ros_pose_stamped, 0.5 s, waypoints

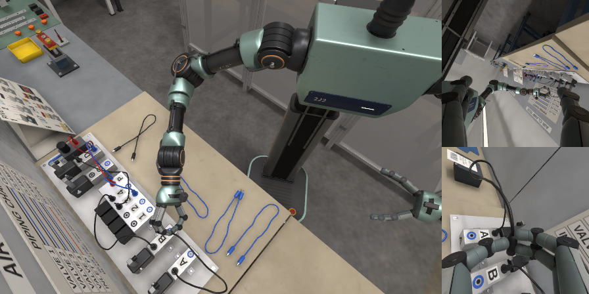R 568 -433 1018, 89 20 -40, 44 -61 66, 6, tips 0 -17 130, 12 7 132, -12 6 132. L 302 187 1061, -23 -91 -35, 93 -10 -36, 126, tips 0 75 145, 12 -74 147, -12 -74 147. Base. Camera 673 -263 1780, -50 -10 -86, -23 97 2
right_pose: {position: {x: 0.5680, y: -0.4334, z: 1.0175}, orientation: {x: 0.729, y: 0.414, z: 0.522, w: 0.158}}
right_gripper: {position: 0.0061}
right_thumb: {thumb_x: 0.0000, thumb_y: -0.0168, thumb_z: 0.1300}
right_index: {index_x: 0.0115, index_y: 0.0068, index_z: 0.1318}
right_middle: {middle_x: -0.0115, middle_y: 0.0061, middle_z: 0.1316}
left_pose: {position: {x: 0.3017, y: 0.1867, z: 1.0606}, orientation: {x: 0.535, y: 0.621, z: -0.512, w: 0.255}}
left_gripper: {position: 0.1261}
left_thumb: {thumb_x: 0.0000, thumb_y: 0.0751, thumb_z: 0.1455}
left_index: {index_x: 0.0115, index_y: -0.0741, index_z: 0.1465}
left_middle: {middle_x: -0.0115, middle_y: -0.0741, middle_z: 0.1465}
base: {forward: 0.0000, left: 0.0000, turn_left: 0.000}

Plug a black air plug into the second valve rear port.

right_pose: {position: {x: 0.5722, y: -0.5075, z: 1.0099}, orientation: {x: 0.715, y: 0.152, z: 0.647, w: 0.214}}
right_gripper: {position: 0.0000}
right_thumb: {thumb_x: 0.0000, thumb_y: -0.0015, thumb_z: 0.1212}
right_index: {index_x: 0.0115, index_y: -0.0063, index_z: 0.1241}
right_middle: {middle_x: -0.0115, middle_y: -0.0059, middle_z: 0.1246}
left_pose: {position: {x: 0.3015, y: 0.1871, z: 1.0604}, orientation: {x: 0.536, y: 0.621, z: -0.512, w: 0.255}}
base: {forward: 0.0002, left: 0.0005, turn_left: 0.000}
